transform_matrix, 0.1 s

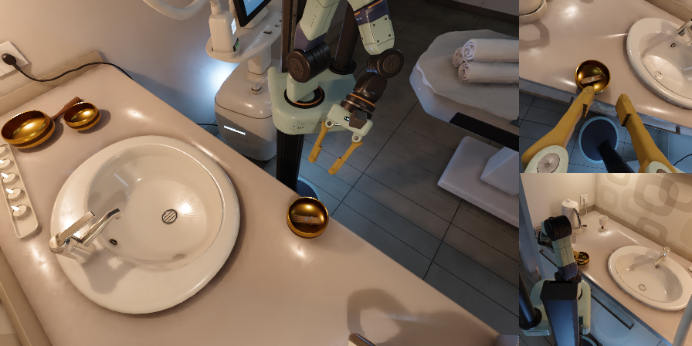R 314 1 1061, 46 -49 -74, -67 -74 8, 35. Camera 631 -147 1518, -55 0 -84, 7 100 -5
matrix: 0.586 -0.665 0.462 0.314 -0.456 -0.743 -0.490 0.001 0.669 0.077 -0.739 1.061; gripper: 0.035

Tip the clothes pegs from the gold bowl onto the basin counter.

matrix: 0.592 -0.712 0.379 0.329 -0.561 -0.701 -0.440 -0.024 0.579 0.048 -0.814 1.040
